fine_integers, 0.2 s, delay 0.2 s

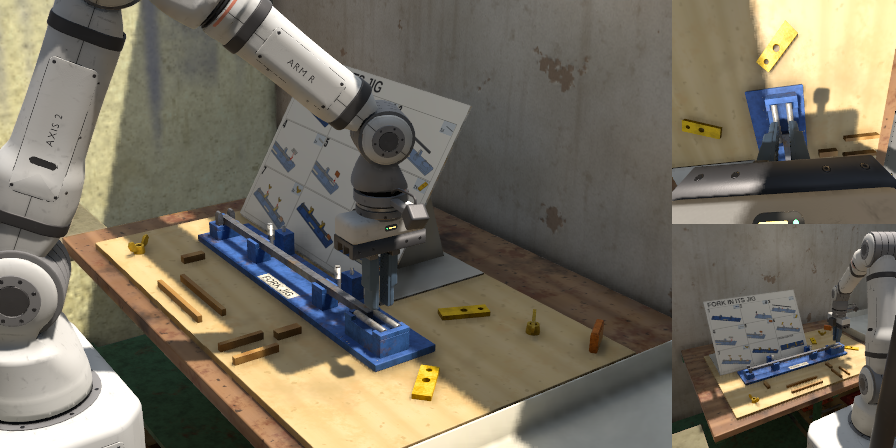R 469 -183 91, 0 0 -100, -100 5 0, 13. Base. Camera -189 -1070 632, 51 77 -37, 83 -56 0
46914,-18318,9088,21629,-22762,-40,1280,0,0,0

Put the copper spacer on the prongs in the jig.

54900,-23231,9858,18026,-25714,-50,3180,-19,-3,3
